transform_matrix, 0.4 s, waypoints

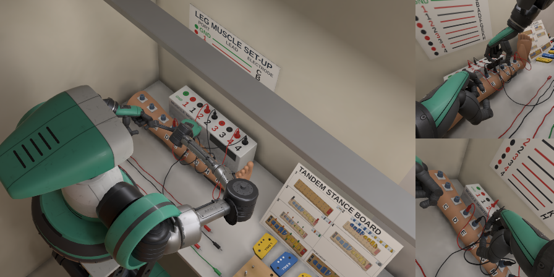R 443 114 1004, 1 9 -100, 90 43 5, 12, tips 18 28 107, 18 66 107, 6 43 74, -10 40 66, -22 39 60. L 352 244 997, 4 -51 -86, -91 33 -24, 12, tips 18 -28 106, 18 -66 108, 6 -44 74, -10 -40 66, -21 -39 60. Base. Camera -258 -614 2420, 44 38 -81, 71 -70 6
right matrix: -0.434 0.901 0.010 0.443 0.897 0.432 0.095 0.114 0.081 0.050 -0.995 1.004; gripper: 0.012; thumb: 0.018 0.028 0.107; index: 0.018 0.066 0.107; middle: 0.006 0.043 0.074; ring: -0.010 0.040 0.066; little: -0.022 0.039 0.060
left matrix: -0.403 -0.914 0.040 0.352 -0.796 0.329 -0.508 0.244 0.451 -0.236 -0.861 0.997; gripper: 0.012; thumb: 0.018 -0.028 0.106; index: 0.018 -0.066 0.108; middle: 0.006 -0.044 0.074; ring: -0.010 -0.040 0.066; little: -0.021 -0.039 0.060
base: 0.000 0.000 0.000

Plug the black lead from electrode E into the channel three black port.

right matrix: -0.264 0.964 0.008 0.357 0.963 0.264 0.052 -0.002 0.048 0.021 -0.999 0.950; ring: -0.010 0.041 0.066; little: -0.021 0.039 0.059
left matrix: -0.403 -0.914 0.040 0.352 -0.797 0.329 -0.507 0.244 0.450 -0.236 -0.861 0.997; index: 0.017 -0.066 0.108; middle: 0.006 -0.044 0.073; little: -0.021 -0.040 0.059
